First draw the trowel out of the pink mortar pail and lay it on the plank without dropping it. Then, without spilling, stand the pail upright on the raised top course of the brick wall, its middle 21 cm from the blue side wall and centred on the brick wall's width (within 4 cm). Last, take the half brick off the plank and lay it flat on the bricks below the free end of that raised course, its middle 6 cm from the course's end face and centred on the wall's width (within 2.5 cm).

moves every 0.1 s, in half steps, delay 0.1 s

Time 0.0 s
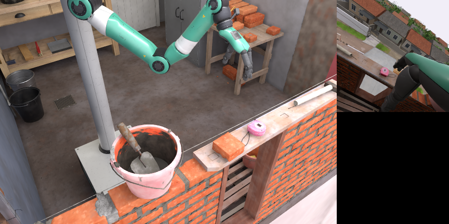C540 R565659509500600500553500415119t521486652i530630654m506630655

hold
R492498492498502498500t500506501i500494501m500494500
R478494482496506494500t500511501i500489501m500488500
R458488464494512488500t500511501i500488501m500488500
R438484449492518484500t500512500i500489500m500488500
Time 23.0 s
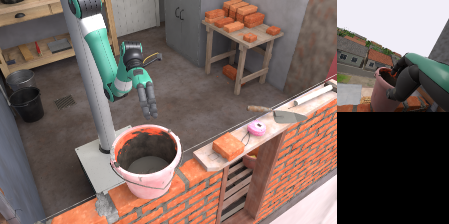C540 R475657437517583447509445417050t522523653i530593655m506593654

R464494480502504514500
R482498490500502508500
hold
hold
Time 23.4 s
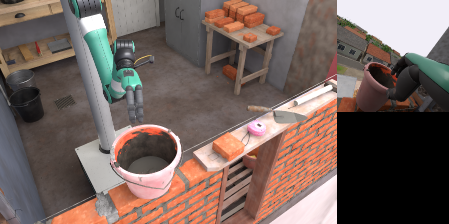C540 R467656433508585447513447416050t522523653i530593655m506593654

hold
R500516498t500502500i500499500
R502534494t500506499i500496499m500499500
R502554488t500503500i500497500m500498500
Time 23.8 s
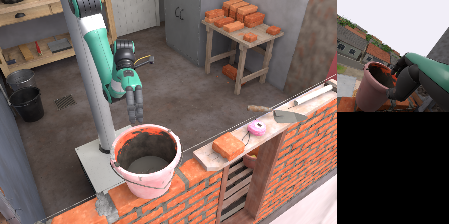C540 R467659433508585447513447416049t522524653i530593655m506593654

R504566486t500503500i500498500m500499500
R504572486t500509499i500494499m500497499
R504568488t500503500i500496500m500496500
R504554490t500503500i500496500m500491500
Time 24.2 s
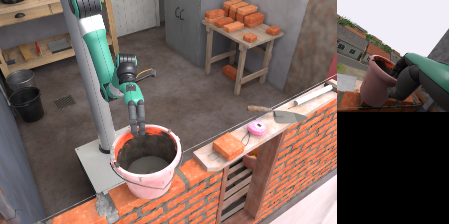C540 R468673430508585447513447416038t522531653i530587654m506590654

R502538494t500501501i500497501m500495501
R500518498i500496500m500496500
R500506500t500503500i500496500m500497500
Rt500505499i500496499
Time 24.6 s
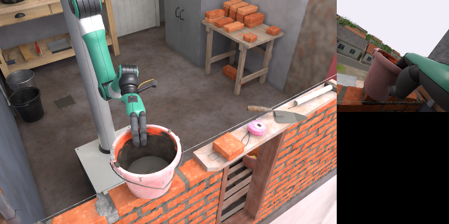C540 R468680428508585447512447416032t522532653i530584655m506584654

Rt501512497i500492498m500495499
Rt500503500i500496500m500497500
Rt499501501m500496500
Rt499498502i500499501m500497501
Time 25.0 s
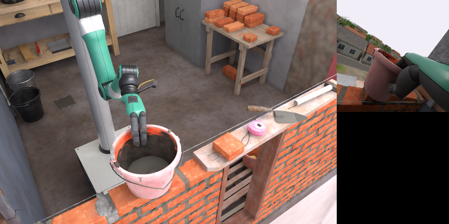C540 R468680428508585447513447416018t522540652i530577654m506579654

Rt499502501i500497501m500496501
Rt500504500i500496500m500496500
Rt500506500i500495500m500495500
Rt500505500i500494500m500494500
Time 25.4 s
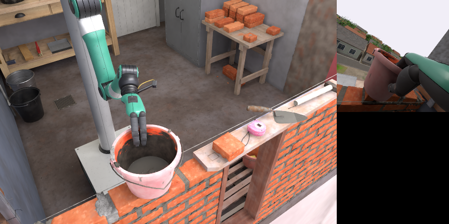C540 R468680428508585447513447416015t521540653i530575655m506575655

Rt500505500i500495500m500495500
Rt500505500i500499500m500500499
Rt500506498i500495498m500497498
Rt501515494i499490496m500494497
